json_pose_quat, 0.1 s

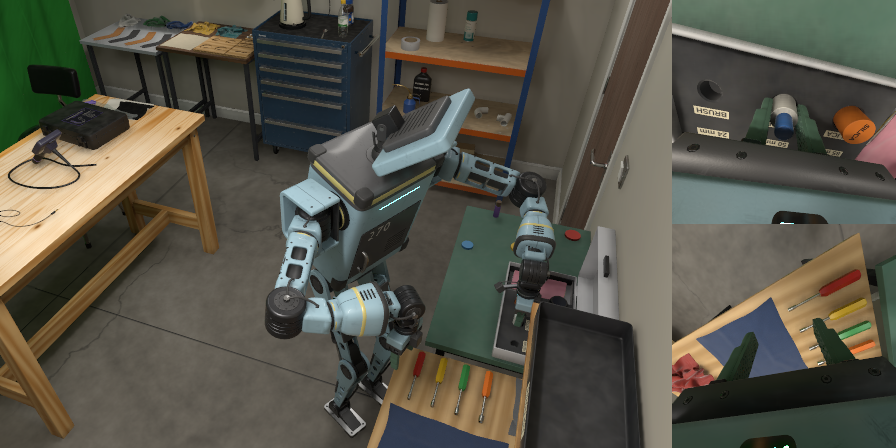R 392 -245 978, 1 0 -100, -22 98 0, 70. L 491 204 869, 1 0 -100, -46 89 0, 29. Base. Camera 959 -985 2192, -58 51 -63, 66 75 0
{"right": {"position": [0.392, -0.245, 0.978], "rotation": [0.003, -0.108, 0.994, 0.001], "gripper": 0.070}, "left": {"position": [0.491, 0.204, 0.869], "rotation": [0.004, -0.238, 0.971, 0.000], "gripper": 0.029}, "base": [0.000, 0.000, 0.000]}

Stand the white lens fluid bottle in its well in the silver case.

{"left": {"rotation": [0.004, -0.239, 0.971, 0.000], "gripper": 0.048}}
